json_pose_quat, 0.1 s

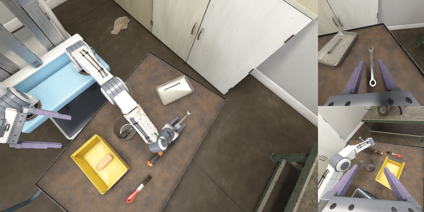R 632 -55 1028, 48 48 -73, 43 -86 -28, 80. L 868 337 670, 0 78 -63, 100 0 0, 42. Camera 881 82 1539, -18 26 -95, 71 70 6
{"right": {"position": [0.632, -0.055, 1.028], "rotation": [0.208, -0.915, -0.167, -0.302], "gripper": 0.080}, "left": {"position": [0.868, 0.337, 0.670], "rotation": [0.304, -0.638, -0.639, -0.303], "gripper": 0.042}}

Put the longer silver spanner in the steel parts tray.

{"left": {"position": [0.868, 0.349, 0.644]}}
